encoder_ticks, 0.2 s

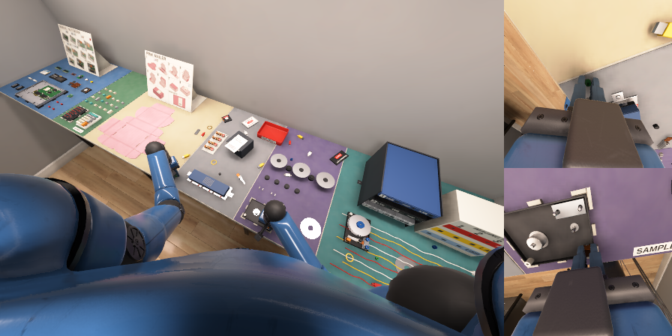R joints -40 -13 116 0 -103 59, 288 -44 25, 0 0 -100, -34 -94 0, 11. L joints 34 23 71 0 -94 3, 491 491 16, 0 0 -100, 61 -79 0, 13. Torso joints 730. Base. Camera 98 10 821, 52 7 -85, 14 -99 0
1597,1897,3372,2047,874,2725,11,2434,2307,2859,2049,981,2088,13,730,0,0,2048

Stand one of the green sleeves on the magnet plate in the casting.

1597,1897,3371,2047,874,2725,21,2434,2307,2859,2049,981,2088,7,730,0,0,2048
